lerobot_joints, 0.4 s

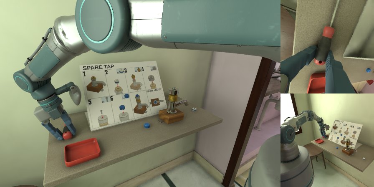R joints -33 81 39 -16 72 -139, 661 328 21, -1 -33 -94, -2 -94 33, 32. Torso joints 262. Base. Camera 98 324 381, 82 -46 -36, -48 -88 2
{"j1.pos": -32.9, "j2.pos": 81.2, "j3.pos": 38.6, "j4.pos": -16.5, "j5.pos": 72.1, "j6.pos": -139.2, "grip.pos": 35, "t1.pos": 261.6, "forward.pos": 0.0, "left.pos": 0.0, "turn_left.pos": 0.0}

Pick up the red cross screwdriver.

{"j1.pos": -32.1, "j2.pos": 66.7, "j3.pos": 58.1, "j4.pos": -5.3, "j5.pos": 61.6, "j6.pos": -131.8, "grip.pos": 0, "t1.pos": 261.9, "forward.pos": 0.0, "left.pos": 0.1, "turn_left.pos": 0.0}
